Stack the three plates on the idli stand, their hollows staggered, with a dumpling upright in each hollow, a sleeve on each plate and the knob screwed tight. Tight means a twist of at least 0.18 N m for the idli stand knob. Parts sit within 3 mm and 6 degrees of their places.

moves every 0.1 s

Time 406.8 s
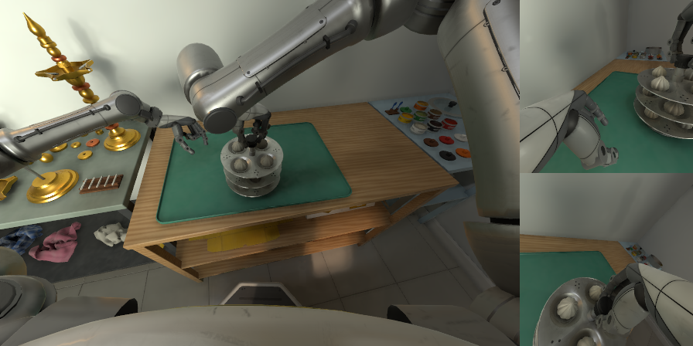C551 R500584347500600500578500563026t515529634i526571635m506571635r489546560e563501322 L450609368540587469439500420028t514480634i516419635m507453580r489457571e367562290

R500499499i500501500m500501500
Ri500501500
Rt500498500i500503500m500502500
Rt499494500i500506500m500507500r500499503
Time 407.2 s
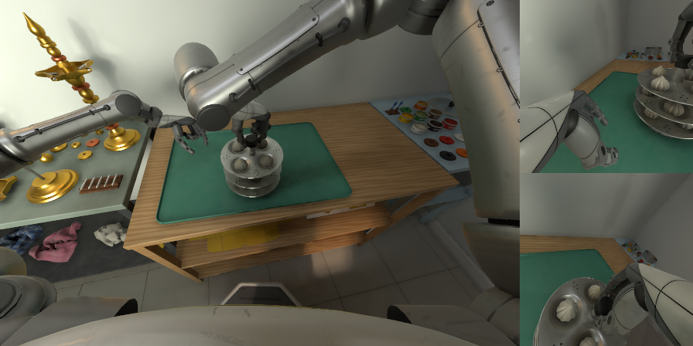C551 R500584347500600500580500560030t515527634i526573635m506573635r489546560e561501322 L450609368540587470439500420028t514480634i516419635m507453580r489457571e367562289

Rm501508500r500498506
R501499499500492500500t499497500m501505500r500497507
R501499499500479500500r500498507
R502499499500465500500m500499500
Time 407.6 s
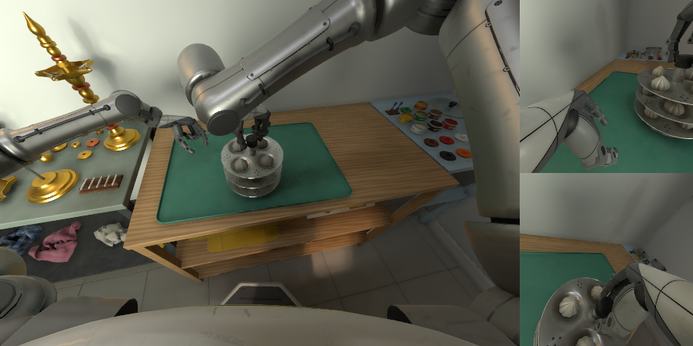C551 R499584347500600500567500575040t514523634i526578635m507579635r489543569e564501322 L450609368540586469439500420028t514480634i516419635m507453580r489457571e367562289

R502499499500454500500r500500503e540504500
R502499498500448501500
R502499498500447501500r500500501
R502500498500447501500e556517496
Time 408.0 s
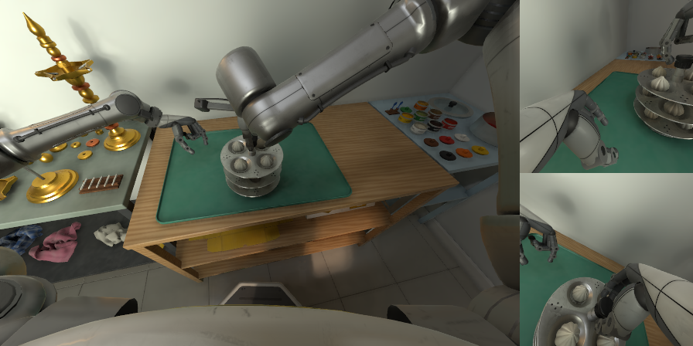C551 R499584347501600500501500600039t514523634i526578635m507578635r489543571e582504322 L450609368540587470439500420028t514480634i516419635m507453580r489457571e366562290

R502500499500447501500
R502499499500447501500
R502499499500447501500e542512488
R502499499500450501500
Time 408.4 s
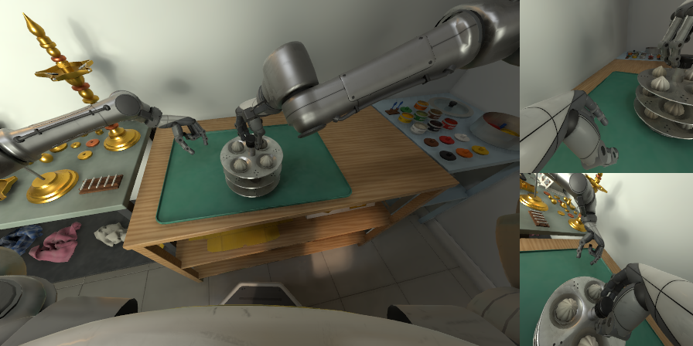C551 R499584346502600500432501574039t514523634i526578635m507578635r489543571e601509318 L450609368540587469439500420028t514480634i516419635m507453580r489457571e366562289

R502499499499453501500e514491489
R501499500499457501500e500481491
R501498502499461501500e496492498
R500498501500463501500e502524510
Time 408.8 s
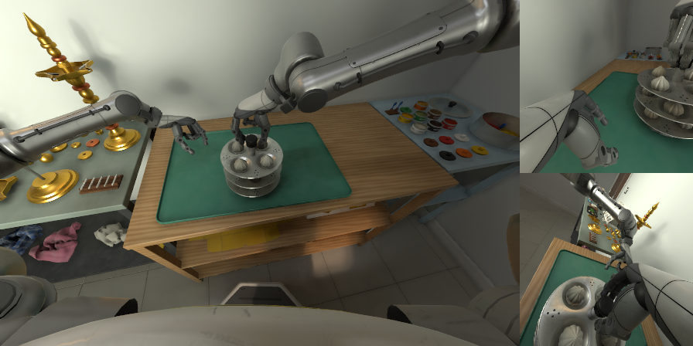C551 R500584347501600500403501523039t514523634i526578635m507578635r489543571e604505315 L450609368540587470439500420028t514480634i516419635m507453580r489457571e366562290

R500499499500461501500e506555521
R502499499499455500500
R502499499499449500500
R500499498499446500500
